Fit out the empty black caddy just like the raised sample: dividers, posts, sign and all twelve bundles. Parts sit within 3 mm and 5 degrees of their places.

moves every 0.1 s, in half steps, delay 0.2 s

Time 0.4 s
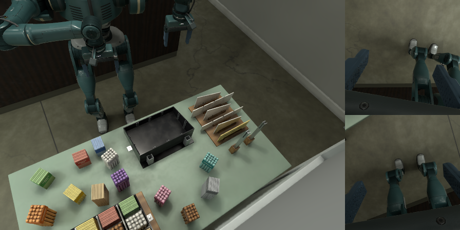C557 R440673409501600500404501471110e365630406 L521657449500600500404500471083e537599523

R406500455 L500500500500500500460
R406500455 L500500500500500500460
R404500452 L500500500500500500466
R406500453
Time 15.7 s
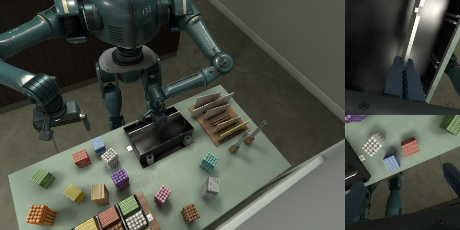C557 R432661332501600500405501469110e370623372 L503725380501600501448500585003e567654415

L500512500e498500498
hold
hold
hold
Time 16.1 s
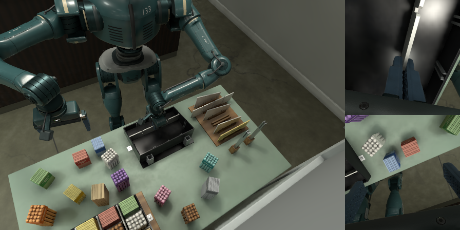C557 R432661332501600500405501469110e370623372 L503731380501600501448500585003e566657415

L500500500500500500515
hold
hold
hold
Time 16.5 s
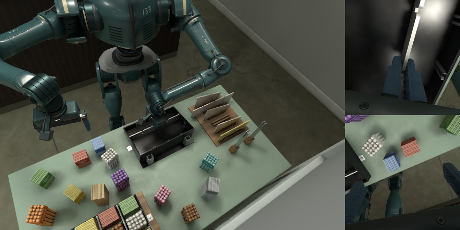C557 R432661332501600500405501469110e370623372 L503731380501600500448500585015e566657415

L500488500
L502464500
L514442505
L531430515
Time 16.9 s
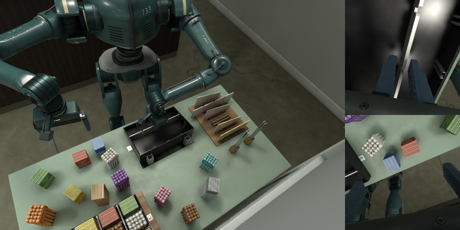C557 R432661332501600500405501469110e370623372 L503729380501600501448500585018e566656415

L554438527500500500504
L575462538
L588484545
L592496547502498500500e567476579
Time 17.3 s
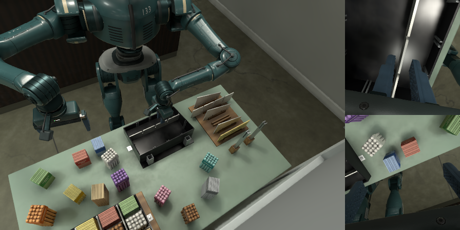C557 R432661332501600500405501469110e370623372 L511716385501600500448501585022e574650419

L594498547
L594498545
L592498545
L592500547
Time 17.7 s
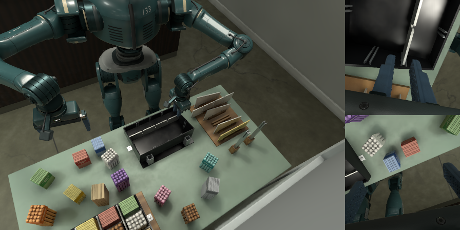C557 R432661332501600500405501469110e370623372 L531715394501600500447500585022e588645436

L594500547500500500500
L594498545
L592498545
L592498545
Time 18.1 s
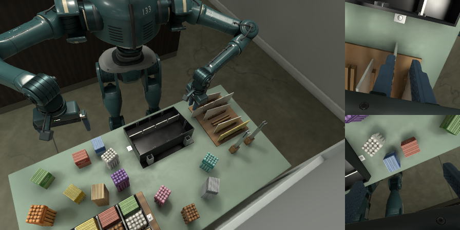C557 R432661332501600500405501469110e370623372 L553715406501600500447500585022e598639462

L590500543
L584500540
L571500533
L552498525
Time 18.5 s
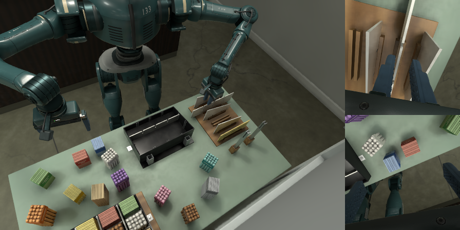C557 R432661332501600500405501469110e370623372 L570715414501600500448500585022e599636477

L529498513
L512500505
hold
hold
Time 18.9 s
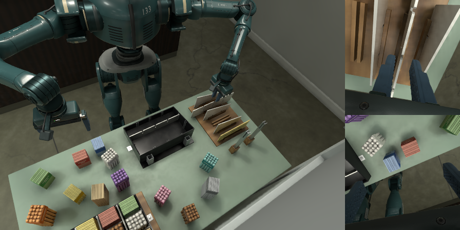C557 R432661332501600500405501469110e370623372 L580714419501600501447500585022e598633487

hold
L500516498498500500500
L500532498
L502544500
L502544500
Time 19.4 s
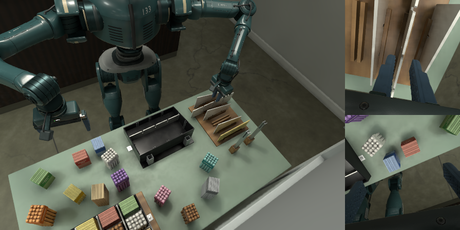C557 R432661332501600499405501469110e370623372 L580717419501600500447500585022e598634486

L500536500
L498528500
hold
hold
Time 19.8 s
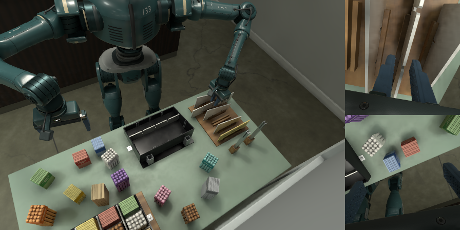C557 R432661332501600500405501469110e370623372 L580724419501600500447501585022e598636483

L502500500
L502500500500500500478
hold
L500500500
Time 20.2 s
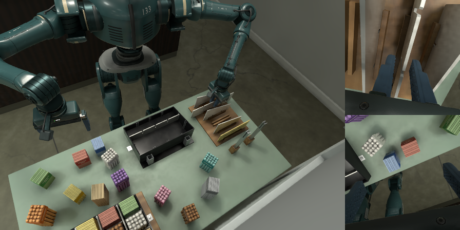C557 R432661332501600500405501469110e370623372 L580726419501600500447501585022e598636483

hold
hold
hold
L500494500
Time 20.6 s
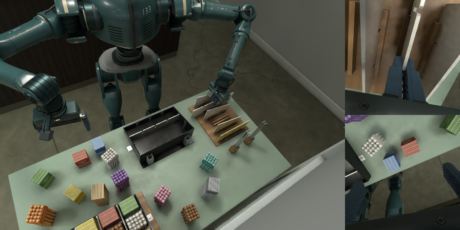C557 R432661332501600500405501469110e370623372 L580726419501600500447501585004e598636483

L500484500
L500472500
L500466500
L500474500
L500488498
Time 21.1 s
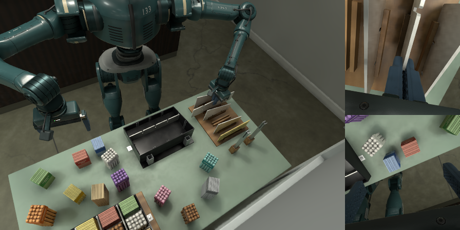C557 R432661332501600500405501469110e370623372 L580723419501600500447501585003e598635484

hold
hold
hold
L498474500
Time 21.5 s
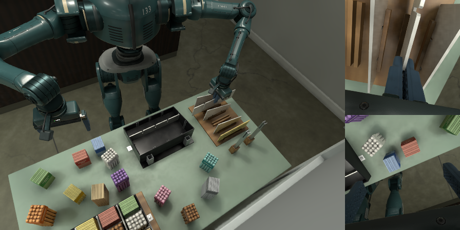C557 R432661332501600500405501469110e370623372 L580720419501600500447500585003e598635485

L494448497
L479430486
L461430470
L440450454e508498438
